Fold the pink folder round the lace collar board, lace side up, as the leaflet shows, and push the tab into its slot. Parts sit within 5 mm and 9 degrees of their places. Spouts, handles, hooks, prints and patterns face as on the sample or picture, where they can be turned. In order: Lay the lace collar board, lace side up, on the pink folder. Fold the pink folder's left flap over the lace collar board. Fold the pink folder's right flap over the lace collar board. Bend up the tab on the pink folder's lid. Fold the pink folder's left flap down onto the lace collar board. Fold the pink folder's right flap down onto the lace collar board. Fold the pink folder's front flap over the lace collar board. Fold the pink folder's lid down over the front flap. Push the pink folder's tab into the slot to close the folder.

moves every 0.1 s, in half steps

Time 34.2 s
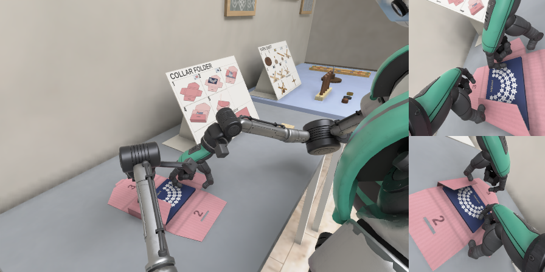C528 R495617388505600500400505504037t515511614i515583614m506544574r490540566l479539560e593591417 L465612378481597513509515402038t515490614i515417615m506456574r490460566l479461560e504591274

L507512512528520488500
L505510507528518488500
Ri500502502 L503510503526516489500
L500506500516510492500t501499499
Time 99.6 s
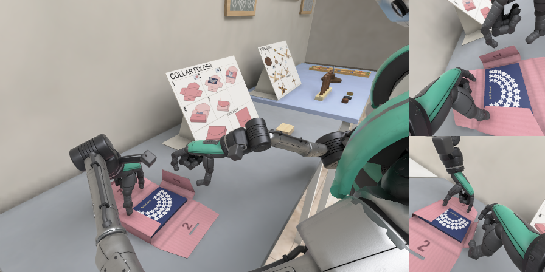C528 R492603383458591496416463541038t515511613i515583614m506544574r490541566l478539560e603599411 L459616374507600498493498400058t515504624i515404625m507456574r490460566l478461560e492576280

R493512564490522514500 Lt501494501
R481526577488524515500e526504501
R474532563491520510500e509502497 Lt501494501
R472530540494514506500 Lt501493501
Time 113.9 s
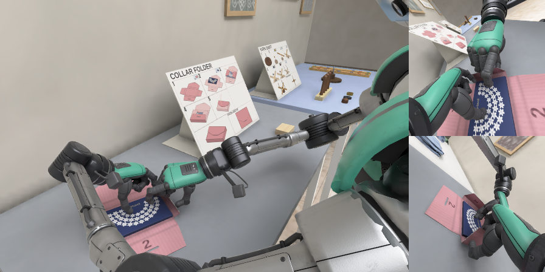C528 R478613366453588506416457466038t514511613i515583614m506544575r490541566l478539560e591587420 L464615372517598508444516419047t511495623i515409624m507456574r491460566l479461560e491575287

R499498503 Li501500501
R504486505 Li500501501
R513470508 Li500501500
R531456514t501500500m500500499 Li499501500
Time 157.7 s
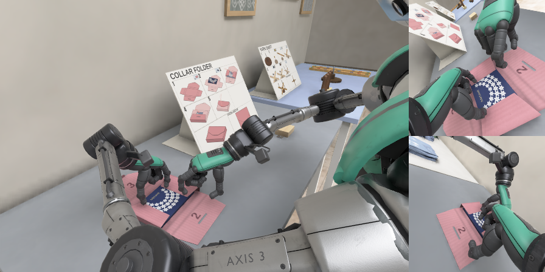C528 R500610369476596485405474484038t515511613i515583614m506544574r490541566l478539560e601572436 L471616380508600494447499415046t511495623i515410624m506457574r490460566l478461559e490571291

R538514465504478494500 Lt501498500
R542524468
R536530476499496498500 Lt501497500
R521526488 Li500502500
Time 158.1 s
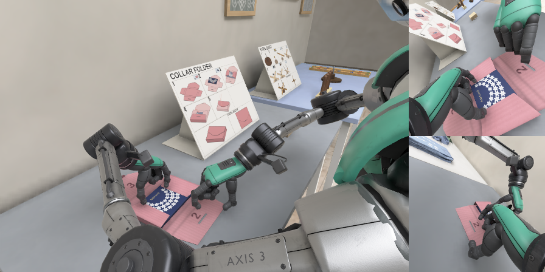C528 R509615363479597484406476477038t515511613i515583614m506544574r490541566l478539560e604573436 L471616380508600494447499416046t511495623i515410624m506457574r490460566l478461559e490571291

R508518497 Lt501497500
R500510500 Lt501497500
R498504501
Lt501497500
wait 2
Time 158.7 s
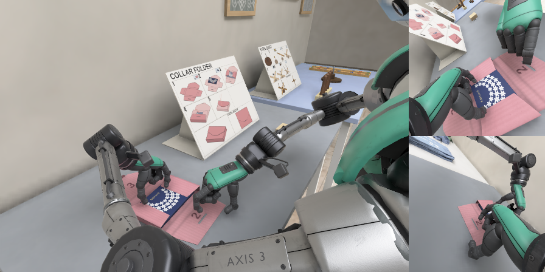C528 R509617363479597484406476477038t515511613i515583614m506544574r490541566l478539560e605575435 L471616380508600494447500415044t512493623i515411623m506457574r490460566l478461559e490571291

R496504501 Li500502501
R495510504 L499514498498500501500t501497501
R495510504
R493506505 Lt500498500
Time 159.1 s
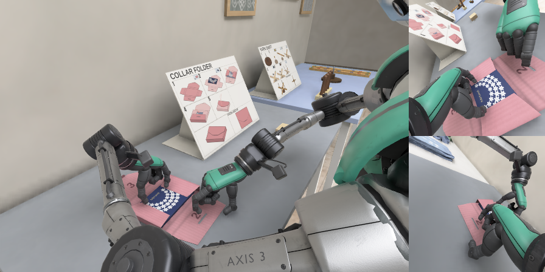C528 R509618363479597484406476477037t515511613i515583614m506544574r490541566l478539560e605575435 L471616380508600495446500416042t512491623i515411624m506457574r490460566l478461559e490571291

R491504505 Lt500499500
R489504506
R489504506 Lt502504500
R490504508 Lt501505500
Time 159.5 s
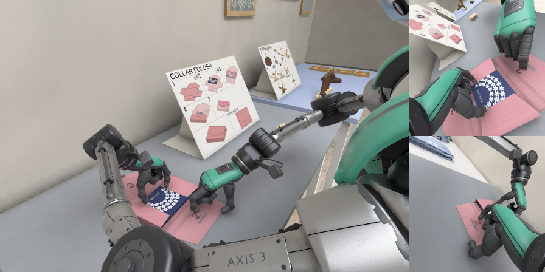C528 R507618364480597484406476477037t516511613i515583614m506544574r490541566l478539560e604575435 L471616380508600495446500416042t513491623i515411624m506457574r490460566l478461559e490571291

Lt501506500
Lt501505500
Lt501505499
hold
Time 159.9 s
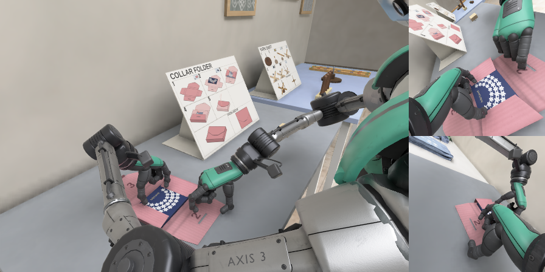C528 R507618364480597484406476477038t516511613i515583614m506544574r490541566l478539560e603575435 L471616380508600495446500416046t514495623i515411624m506457574r490460566l478461559e490571291

Rt498500501
R497502503t497500501
R497498503 L499516496t501501500
R497490503501500502500 L499516496498500501500t500501500
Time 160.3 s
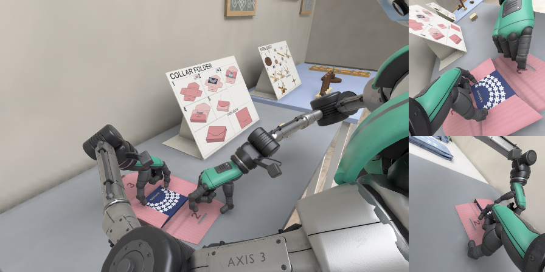C528 R506618365480597484406476477039t516510614i515583614m506544574r490541566l478539560e603574435 L471616380508600495446500416048t514497622i515411624m506457574r490460566l478461559e490572291

R497476503503504508500 Lt499501500
R496462506505508513500 Lt500501500i500501500
R489450510504512516500t497502499e503496503 Lt499500500
R480444516504516516500 Lt498500500
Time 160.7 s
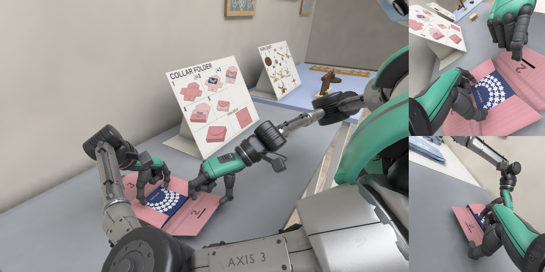C528 R505609366470595488407468483039t516509614i515583614m506544574r490541566l478539560e605574435 L471616380508600495446500416048t514497622i514411624m506457574r490460566l478461559e490572291

R470442524501522515500t497503499
R462446529498528513500 Lt499499501
R452454537497532514500 Lt499498501i501501501
R447464541497534514500t500501500
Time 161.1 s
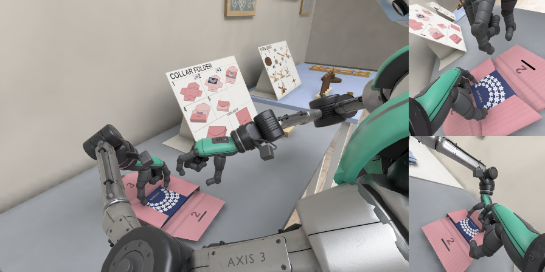C528 R496598373458591495409458503037t513512613i515583614m506544574r490541566l478539560e601576434 L471616380508600495447500415047t514496623i514411624m506457574r490460566l478461559e490572291

R447478547494536513500t502499500 Lt499497500i501501501
R451496552492538513500e484522480
R467522555492538513500e500526481 Lt499498500
R486544554491538512500 Li501502500
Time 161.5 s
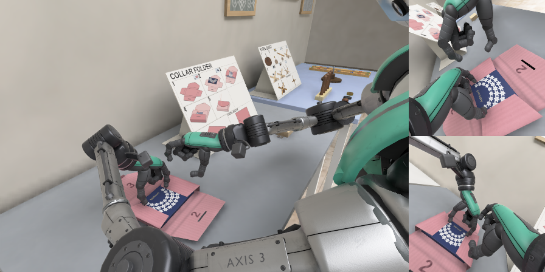C528 R487599384450586502418452530037t515511613i515583614m506544574r490541566l478539560e598580430 L471616380508600495447500415045t514494623i515410624m506457574r490460566l478461559e490572291

R492550548490536508500 Lt499500500
R489546540489536504500
R487540530486534503500 Lt499500500i501502500
R491534522484532502500 Lt499500500
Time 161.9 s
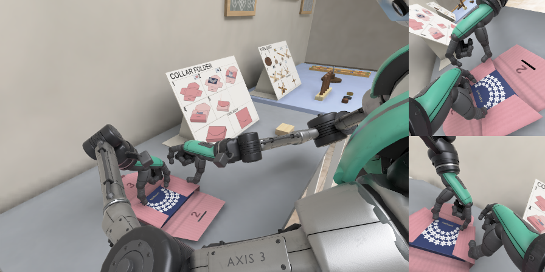C528 R485608392448585507430453554038t515511613i515583614m506544574r490541566l478539560e600588424 L471616380508600495447500415046t514494623i515410624m506457574r490460566l478461559e490571291

R497524514484526502500 Lt499501500
R501516508483522500500 Li501503501
R502514506485516499500
R501510504489512500500e496504495
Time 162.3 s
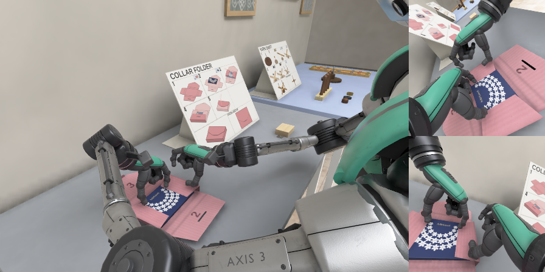C528 R486611394449586504439461569038t515511613i515583614m506544574r490541566l478539560e599592419 L471616380508600495447500415046t514495623i515411624m506457574r490460566l478461559e490571291

Lt499501500
R500502500497502499500
R498500501
hold
hold
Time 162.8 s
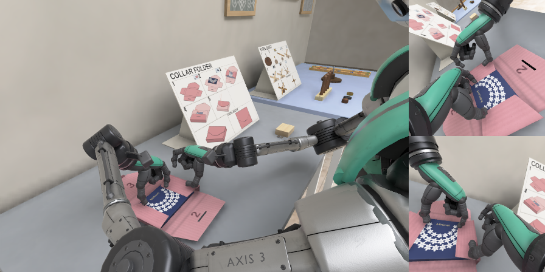C528 R486612394449586504441462571038t515511613i515583614m506544574r490541566l478539560e598592419 L471616380508600495447500415046t513495623i515411624m506457574r490460566l478461559e490572291

hold
R501500496502494499500 Lt499501500
R505498490503488497500 Li501502500
R509496484505480496500
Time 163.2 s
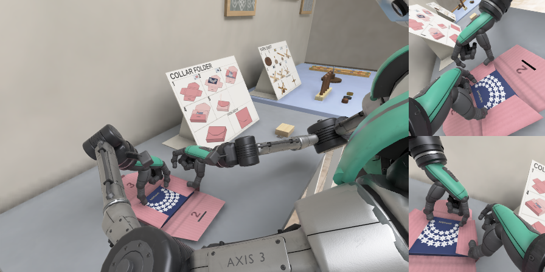C528 R487611392450587502436462567038t515511613i515583614m506544574r490541566l478539560e599591420 L471616380508600495447500415046t513495623i515411624m506457574r490460566l478461559e490572291

R511494479504472494500
R514494474505466492500 Li501501501
R515494471505464492500
R514494469505464492500
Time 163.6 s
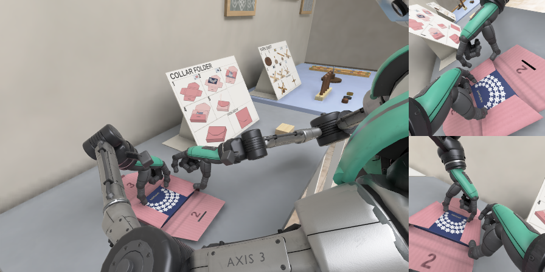C528 R490610386455589494420463547038t515511613i515583614m506544574r490541566l478539560e602588425 L471616380508600495447500415046t514495623i515411624m506457574r490460566l478461559e490572291

R514492469507466491500e506470528 Lt499502500
R514492469508466493500e504468528
R515492471506464494500
R515494471505464492500
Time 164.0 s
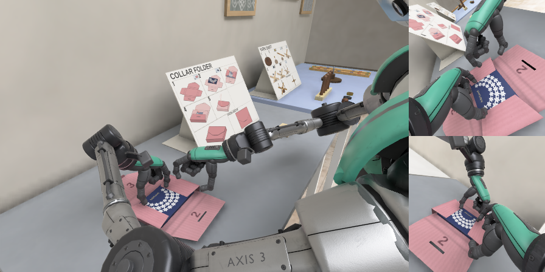C528 R494609380463592489409466523038t515511613i515583614m506544574r490541566l478539560e603582430 L471616380508600495447500415046t513495623i515411624m506457574r490460566l478461559e490572291

R513494470505464492500
R514494469507464491500
R514492469507464491500
R514494469505466492500 Li501501500
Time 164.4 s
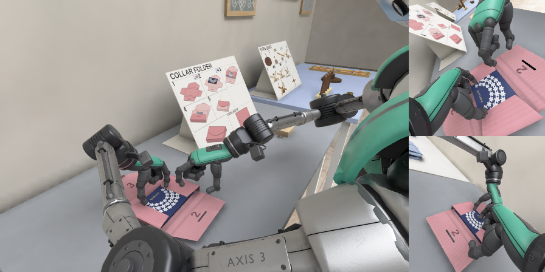C528 R498607373472595486404471496038t515511613i515583614m506544574r490541566l478539560e602576434 L471616380508600495447500415046t513495623i515411624m506457574r490460566l478461559e490572291

R517496470505466492500
R528502466505472492500 Lt499501501
R538510465502480495500
R542522468501488496500e514502503
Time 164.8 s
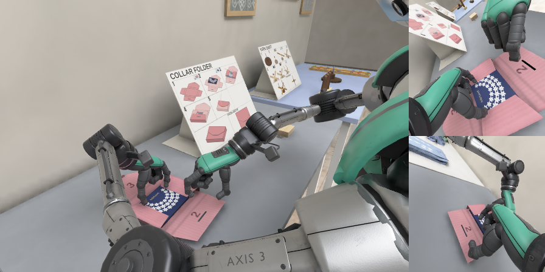C528 R505609365479596484406475478038t515511613i515583614m506544574r490541566l478539560e602572436 L471616380508600494447500415046t513495624i515411624m506457574r490460566l478461559e490571291

R534528477e517508500
R519528489e514510497 Li501500500
R508520497500500500500
R500510500 Lt500501499
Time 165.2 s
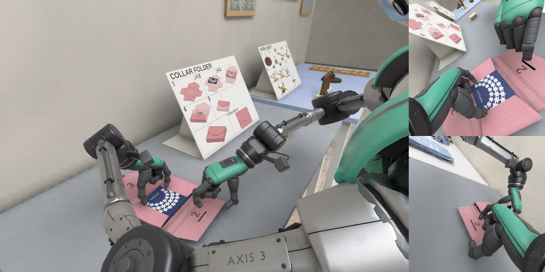C528 R509613363479597484406476476038t515511613i515583614m506544574r490541566l478539560e604574436 L471616380508600494447499415046t513495624i516411624m506457574r490460566l478461559e490571291

R497504499
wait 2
Lt500502500
hold
Li499500500
